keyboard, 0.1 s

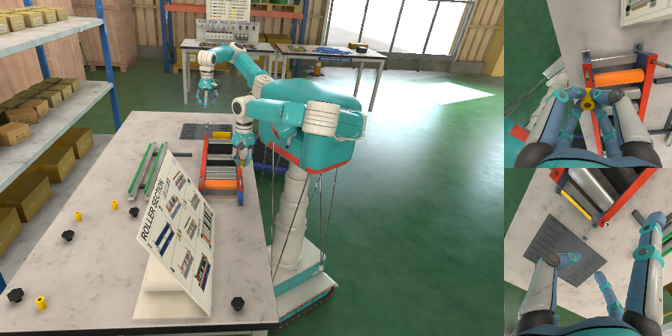R -191 518 1537, -1 100 -1, -100 -1 -2, 32, tips 0 -23 123, 92 0 112, 0 23 123, -94 0 111. L -3 567 1040, 0 100 0, -75 0 -66, 12, tips 0 12 123, 13 0 123, 0 -13 124, -13 0 123. Base. Camera 1586, 3 49 87, 100 -6 0

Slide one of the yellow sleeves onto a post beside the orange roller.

L> f3 s3 x12
